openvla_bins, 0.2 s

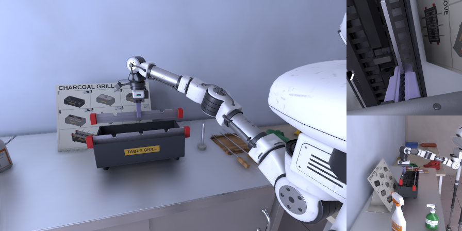R -159 -5 814, -2 93 36, -24 -35 90, 5. Base. Camera 479, 1 -93 -36

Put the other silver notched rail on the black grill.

127 135 133 126 128 125 1 128 128 128
